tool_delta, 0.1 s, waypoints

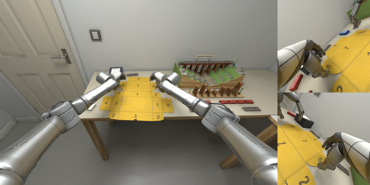R 122 570 757, -17 92 35, -39 -39 83, 59, tips 13 14 134, 25 89 135, 6 89 136, -11 89 131. L -137 570 771, 15 92 36, -35 39 -85, 60, tips 12 -13 134, 25 -89 136, 6 -89 135, -11 -89 131. Base. Camera 1480, 0 66 75, 100 0 0

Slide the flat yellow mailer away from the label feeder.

R504488527500500500501t499500500r500500500 L501513527499500500499t500500500i500501500m500500500r500500500 B499500500
